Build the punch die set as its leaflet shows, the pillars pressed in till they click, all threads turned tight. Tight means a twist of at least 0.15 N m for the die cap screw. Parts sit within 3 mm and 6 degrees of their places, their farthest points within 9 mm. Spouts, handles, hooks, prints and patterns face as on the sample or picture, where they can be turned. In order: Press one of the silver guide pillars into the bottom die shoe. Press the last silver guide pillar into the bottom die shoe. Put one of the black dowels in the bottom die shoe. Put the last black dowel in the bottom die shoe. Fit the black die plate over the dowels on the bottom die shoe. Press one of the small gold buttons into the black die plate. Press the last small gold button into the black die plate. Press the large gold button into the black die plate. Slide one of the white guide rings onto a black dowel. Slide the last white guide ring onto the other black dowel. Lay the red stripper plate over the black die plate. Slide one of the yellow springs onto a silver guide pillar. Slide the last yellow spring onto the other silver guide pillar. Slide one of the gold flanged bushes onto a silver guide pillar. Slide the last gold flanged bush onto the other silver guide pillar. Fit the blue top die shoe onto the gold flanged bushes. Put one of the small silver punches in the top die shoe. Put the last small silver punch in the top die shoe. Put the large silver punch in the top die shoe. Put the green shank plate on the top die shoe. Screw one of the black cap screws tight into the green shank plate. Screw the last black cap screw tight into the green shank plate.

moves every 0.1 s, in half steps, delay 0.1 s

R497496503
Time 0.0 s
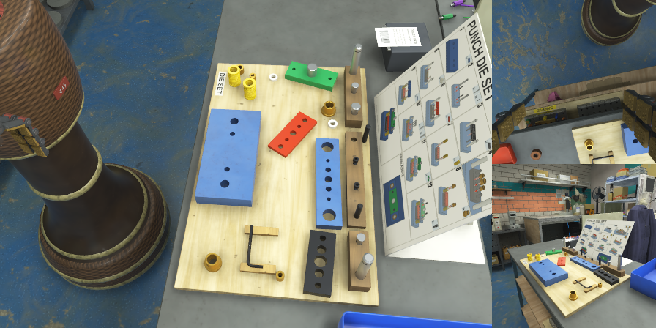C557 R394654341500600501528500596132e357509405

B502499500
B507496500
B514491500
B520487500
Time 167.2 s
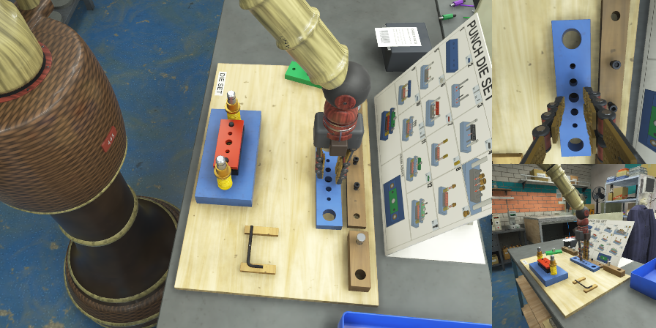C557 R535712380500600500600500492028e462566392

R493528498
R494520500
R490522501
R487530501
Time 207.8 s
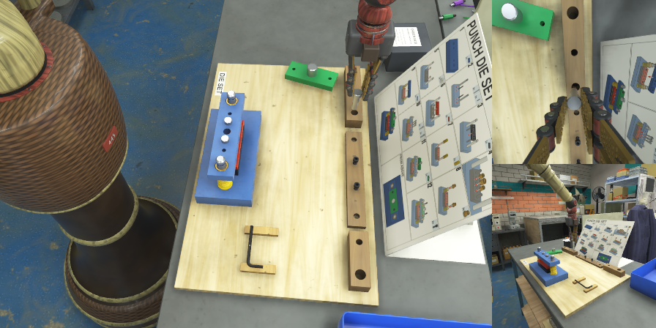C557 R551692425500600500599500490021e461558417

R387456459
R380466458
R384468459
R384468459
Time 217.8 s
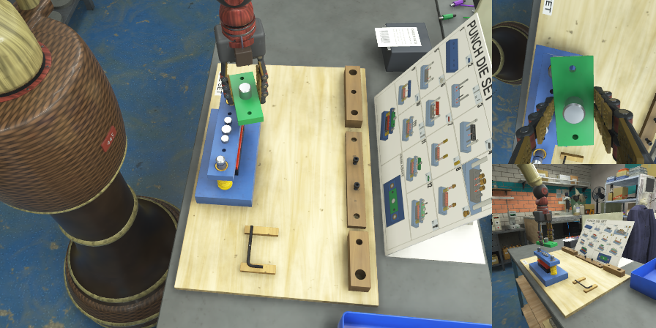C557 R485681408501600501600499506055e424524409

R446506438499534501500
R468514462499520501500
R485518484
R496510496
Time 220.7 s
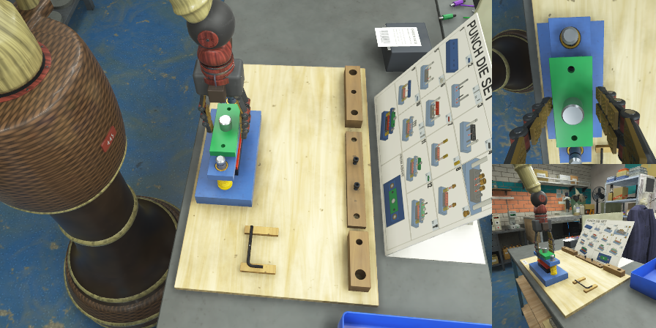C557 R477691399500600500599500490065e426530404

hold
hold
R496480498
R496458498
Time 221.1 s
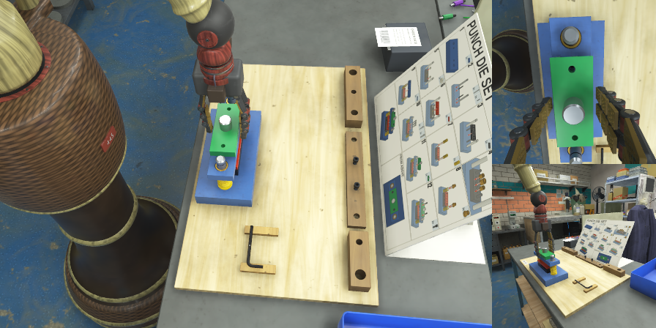C557 R477690399500600500599500490065e425529404

R496428498
R503412497500496500500
R536430486500470500500
R571466474500442500464
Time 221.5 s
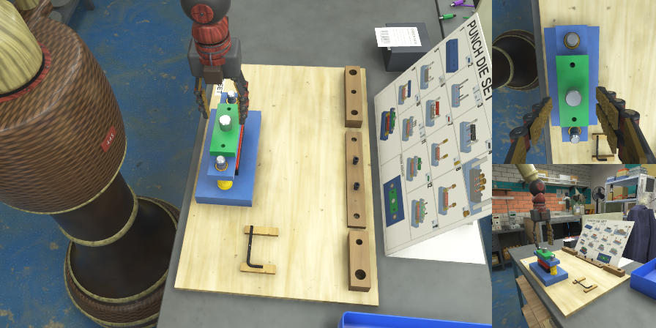C557 R480675398501600500600499498065e417521405

R597506463500422503500
R605530461499414501500
R604542462500412500500
R599542464500414497500
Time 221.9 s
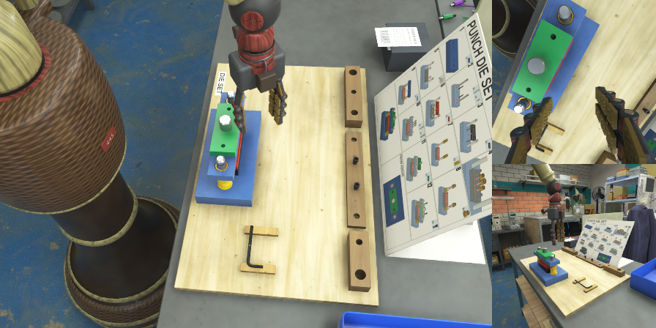C557 R502681391499600500583501556058e433531400

R597542463500414497500
R597542463499414496500
R601542462499414496500
R602544461500414497500
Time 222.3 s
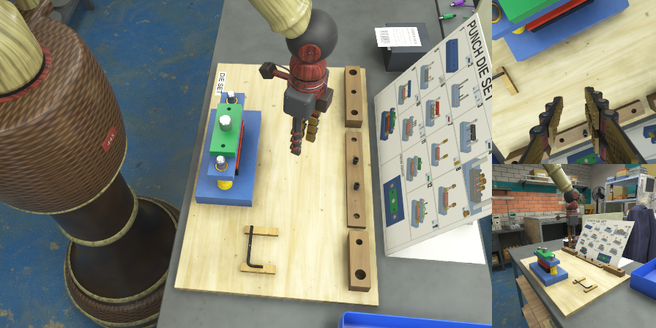C557 R523690383499600500534500594030e449547396

R601544462500412497500
R599546464499414496500
R586548467499426496500
R568552473500440497500
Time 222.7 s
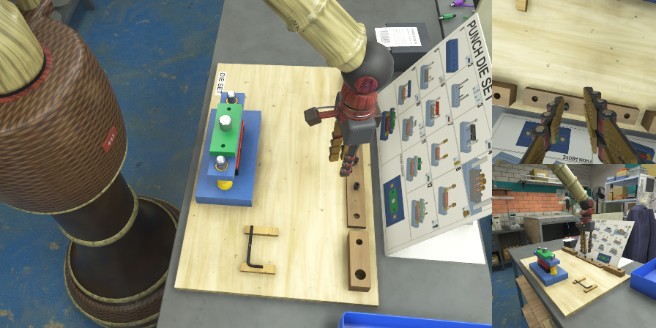C557 R544701376499600500474499597029e463566391

R540546485500464497500
R516534494
R501516499
hold
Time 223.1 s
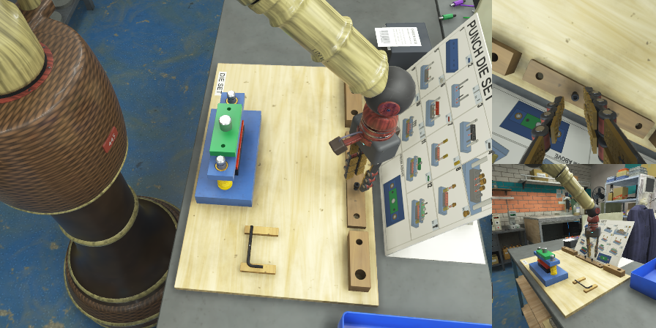C557 R550709374499600501459499591029e467576390

hold
hold
R499512499
R497524500499500499478
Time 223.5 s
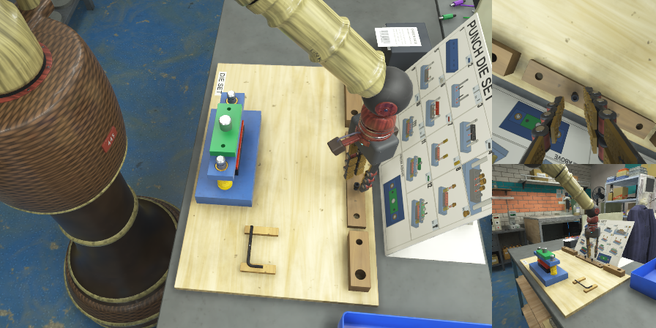C557 R550710374500600500459500591029e467576390

R496524501
R497510500
Re503530497
R496498498
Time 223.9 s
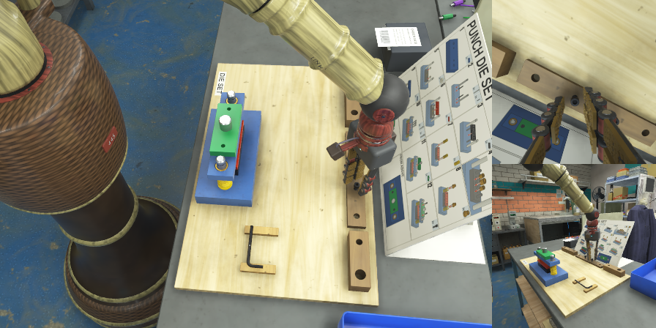C557 R550714374500600500459500591023e467579390

hold
hold
hold
hold
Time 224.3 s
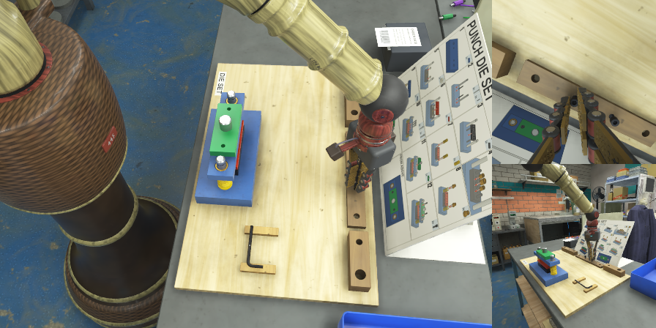C557 R550714374500600500459500591010e467579390

R497480500500500500496
R496462498500500500504
R496442498
R486434499501496501500
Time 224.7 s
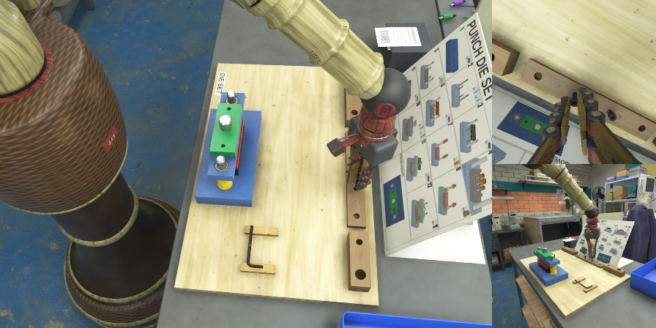C557 R550708374500600500459501591010e466574390

R459426505501470501500
R427426512500440500500
R403434515500418500500
R389444517500406503500
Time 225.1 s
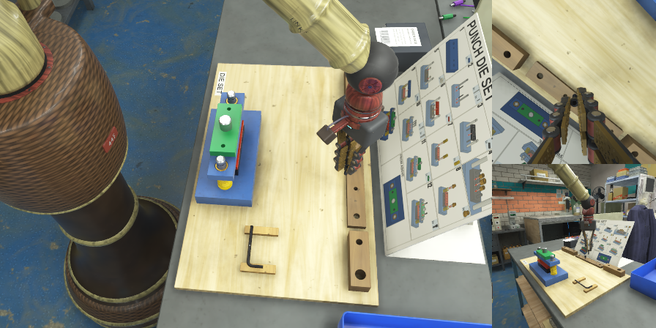C557 R537694376501600500428501570010e456556392

R385452516500402503500
R387452516500400503500
R386452517500400503500
R384452519500400503500
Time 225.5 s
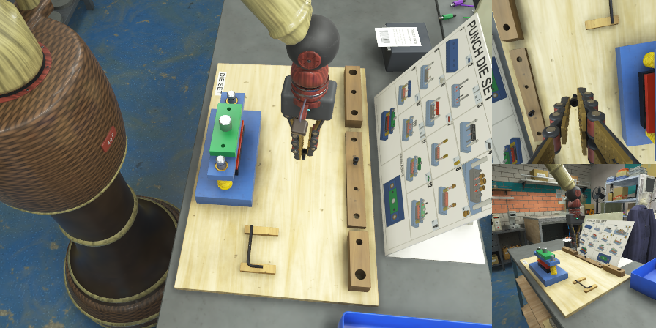C557 R513684380501600500400501504010e440538395

R383452517500398503500
R385452516500400503500
R392456515500406503500
R402460514500414503500
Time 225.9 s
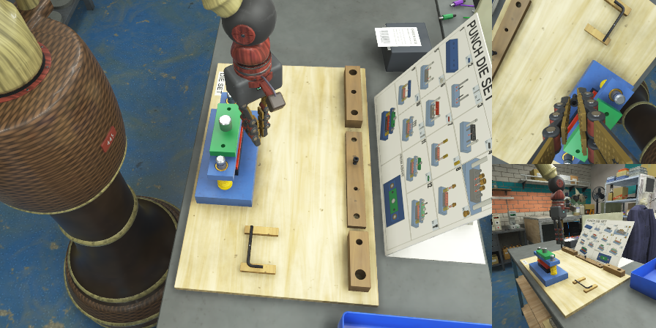C557 R490674384501600500422501438010e422524398

R417474513500430503500
R436490510500448503500
R462508505500470503500
R483516499
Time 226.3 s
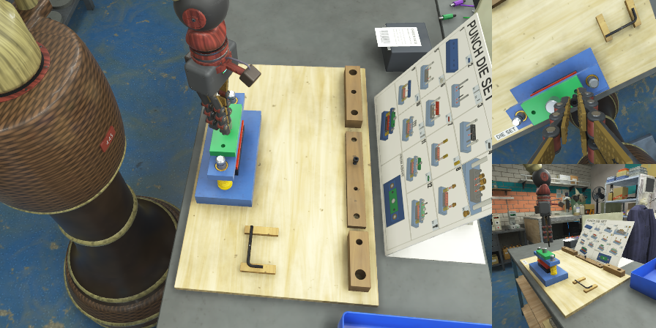C557 R476672387500600500452500412010e413519400

R494512497
hold
hold
R494496500
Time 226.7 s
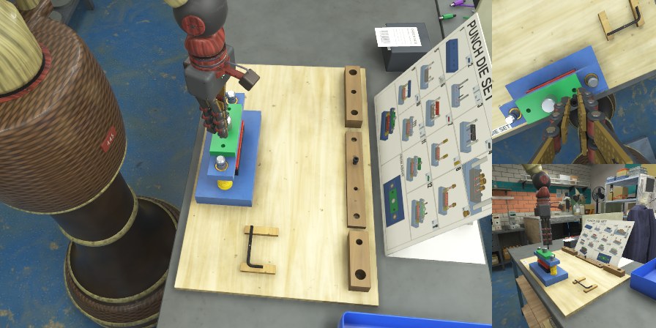C557 R476674387500600500452500412010e413520400

hold
hold
R499510499
R501522499
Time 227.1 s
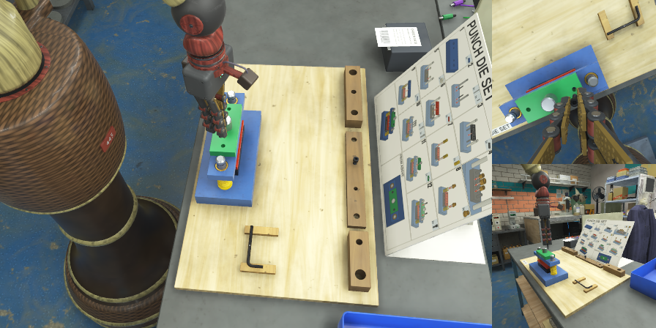C557 R476674387500600500452500412010e414521400

R499528499
R499526499
R496520498
R496512498
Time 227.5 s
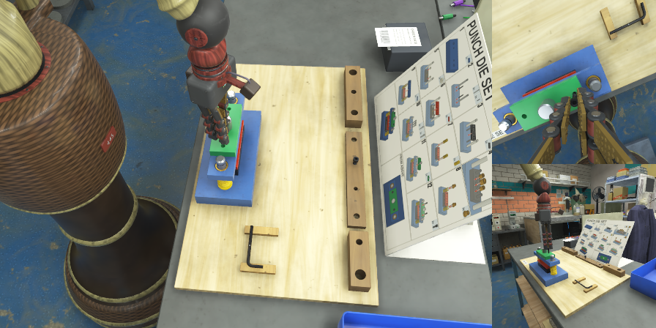C557 R476681387499600500452500412010e418524399

R496508498
R497508500
R499504499
hold
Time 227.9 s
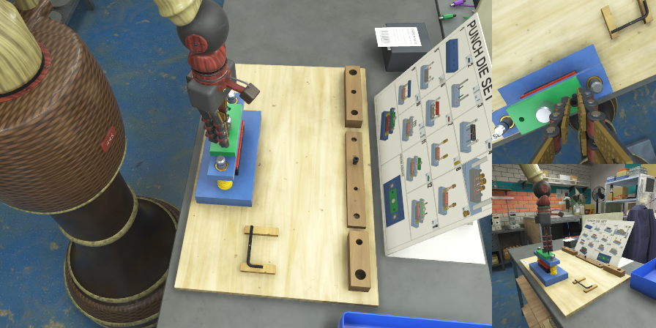C557 R476683387500600500452500412010e420525399

hold
hold
R496506498
R496514498
R497516497
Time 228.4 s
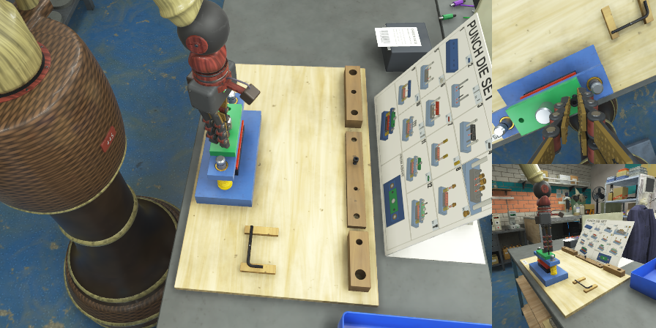C557 R476684387500600500452500412010e421526398

R499510499
R499504499
hold
R496502498
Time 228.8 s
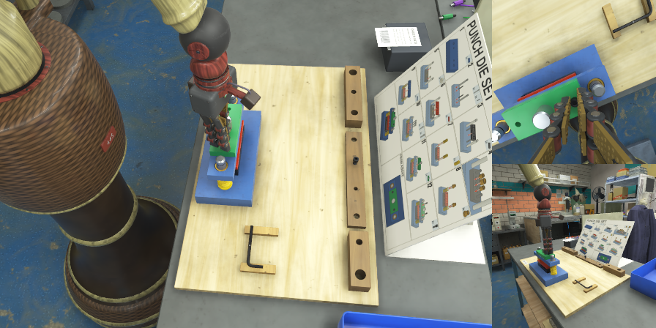C557 R476686387500600500452500412009e422527398

hold
R496502498500508500500
R497500500500550500500
R499500499501594499500
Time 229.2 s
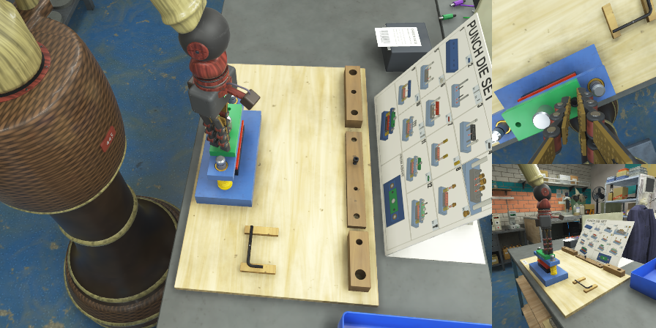C557 R476686387500600500447500415009e422527398

R499500499501616499500
R499500499500620500500
R499500499500622500500
R497500497501622499500
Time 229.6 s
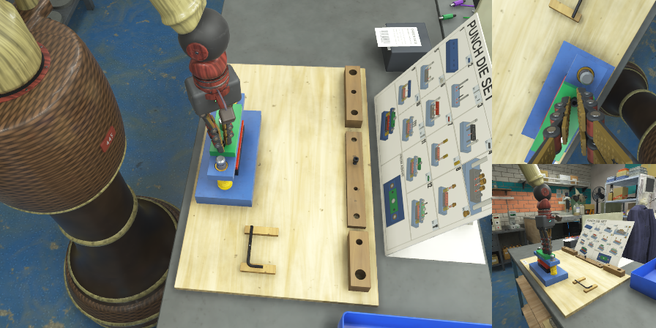C557 R476686386500600500402500482009e422527398

R496500498501622499500
R496500498500622500500
R497500500500622500500
R496500498501622499500
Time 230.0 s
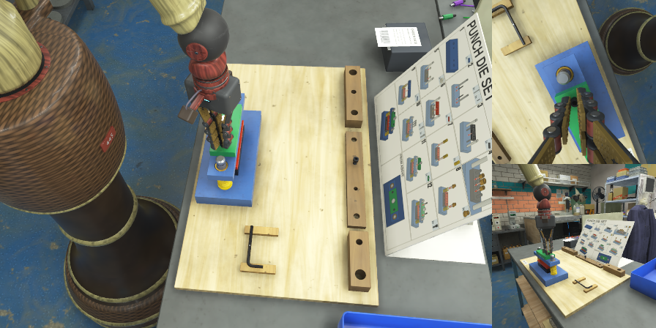C557 R476686386500600500424500565009e422527398

R496500498501622499500
R496500498501622499500
R497500500501622499500
R497500500501622499500
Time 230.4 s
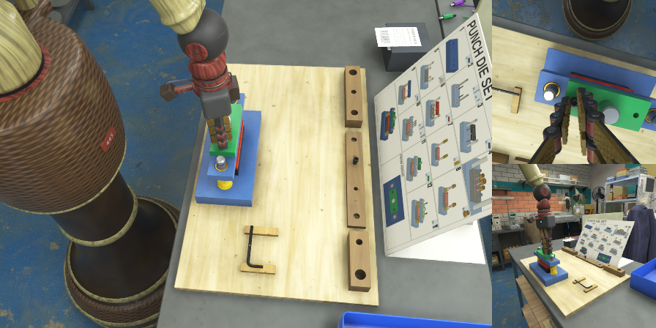C557 R476686386500600500502500600009e422527398

R497500500503620500500
R497500500503620500500
R497500500501622499500
R497500500500622500500
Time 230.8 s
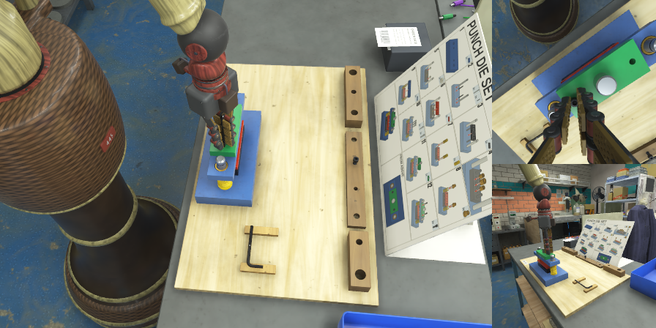C557 R476686386500600500578500562009e422527398

R497500500500622500500
R497500500501622499500
R497500500501622499500
R497500500501622499500
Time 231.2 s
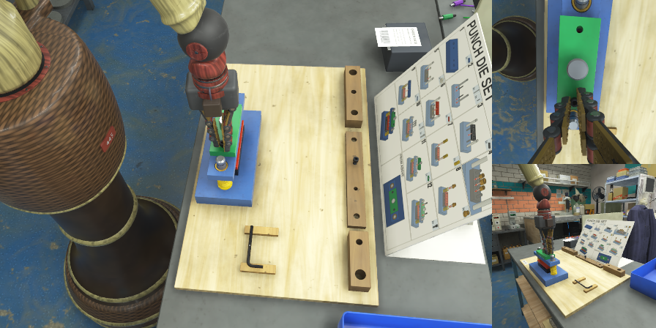C557 R475686386500600500598500478009e423526398

R497500500500622500500
R497500500500622500500
R499500499501622499500
R499500499501614499511
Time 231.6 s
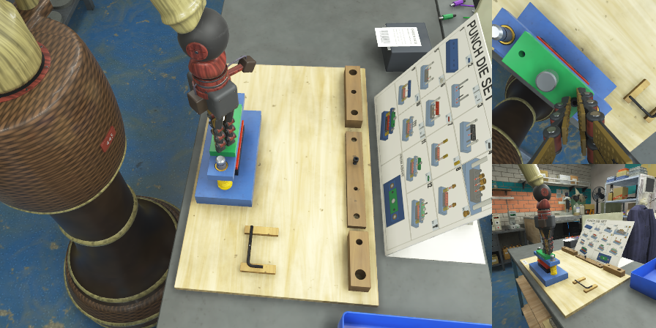C557 R476686387500600500545500411009e423526398

R499500499500572500500
R497500500500528500500
hold
hold
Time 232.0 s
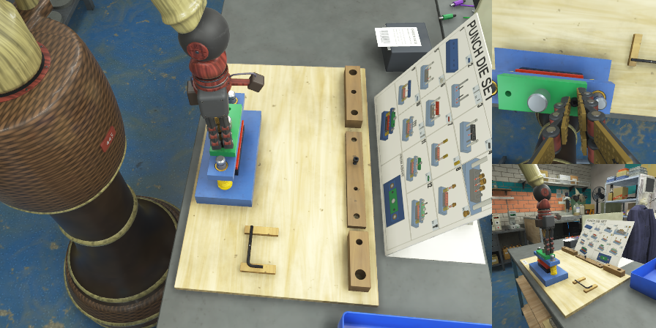C557 R476686387500600500503500400016e423527398

hold
R496494498500492500500
R496488498500450500500
R497482497500406500500
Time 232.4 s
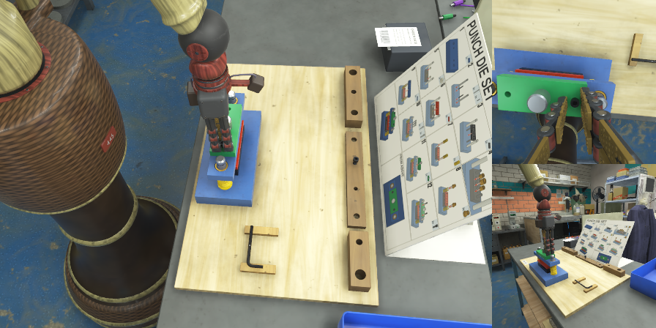C557 R476686387500600500509500400020e423526398

R497482497500384500500
R496486498500380500500
R496492498500378500500
R499496499500378500500
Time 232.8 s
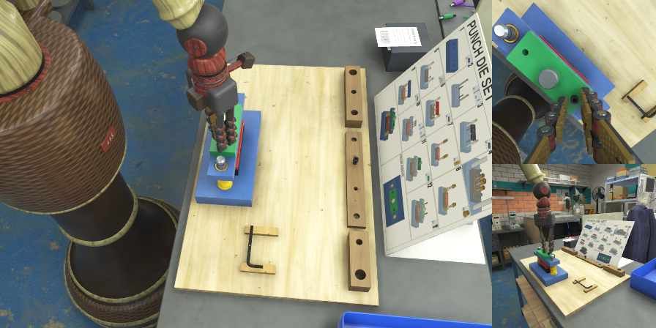C557 R475684387500600500580500441020e421525398

R499498499500380500500
R497496497500380500500
R497496497500378500500
R497496497500378500500
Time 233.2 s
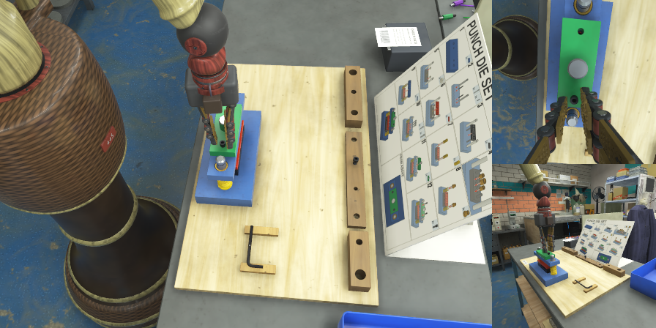C557 R476683386500600500597500525020e421524398

R496498498500380500500
R497498497499380499500
R499498499499378499500
R499496499500378500500
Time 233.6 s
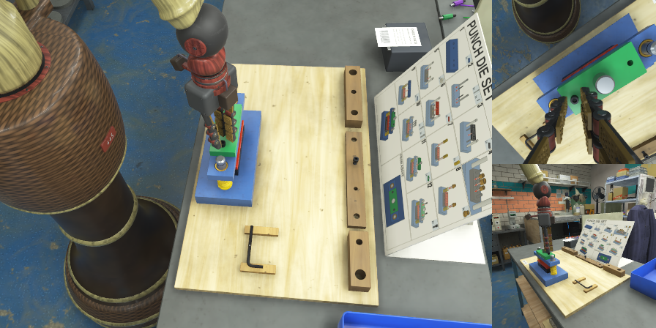C557 R476684386500600500541500591020e421524398

R499496499499378501500
R499496499500378500500
R497498500500380500500
R497498500500380500500
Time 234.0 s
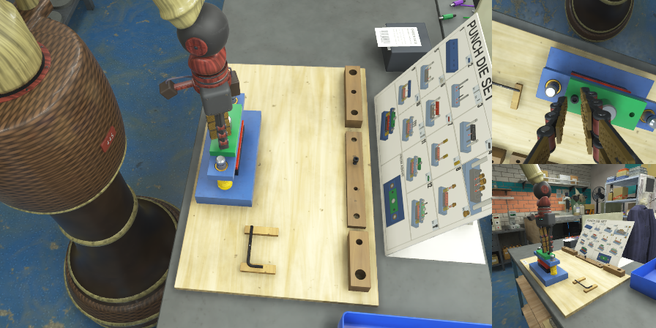C557 R476683386500600500455500589020e422524398

R497498500499378499500
R499498499499378499500
R497502500500380500500
R497508500500380500500
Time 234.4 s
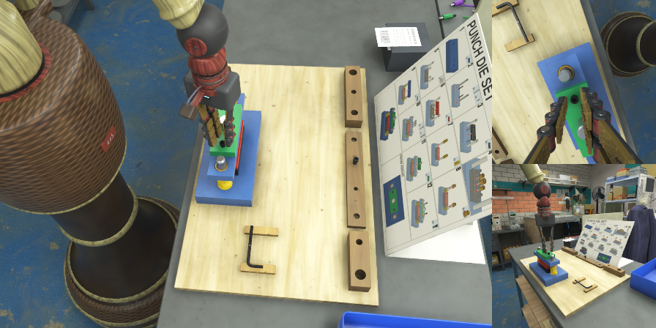C557 R476684386500600500402500521020e422525398

R497510500500378500500
R497508500499378499488
R497504500499380499500
R496502498500388500500
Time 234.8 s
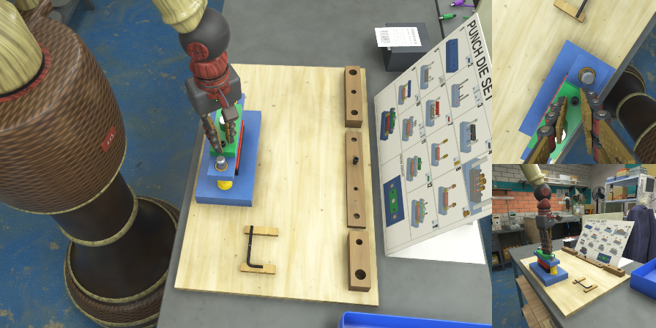C557 R476686387500600500422500437020e424526398

R496498498500428500500
R499496499500472500500
R497496500
hold
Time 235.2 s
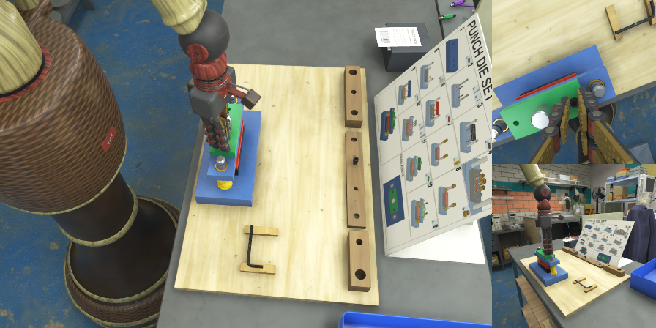C557 R476686387500600500456500410011e424526398

hold
hold
R499498499500550500500
R499498499501600499500
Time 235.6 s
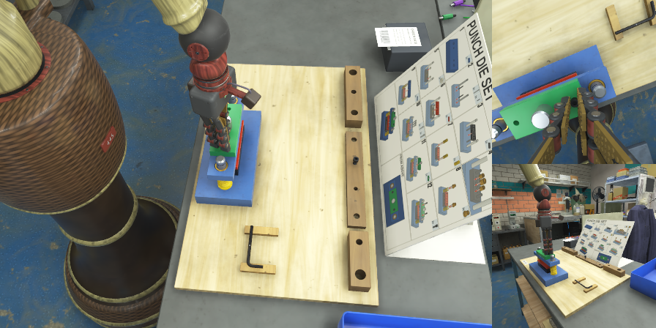C557 R476686387500600500444500417010e424526398

R497498497501620499500
R497498497501622499500
R497498497500622500500
R497498497500620500500
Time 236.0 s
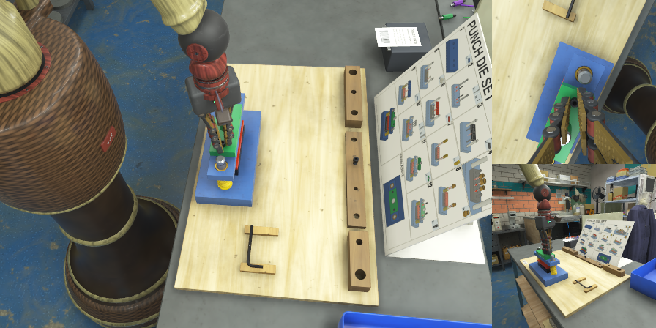C557 R476686386500600500400500491010e424526397

R497498497501620499500
R496498498501622499500
R496498498501622499500
R496498498501622501500
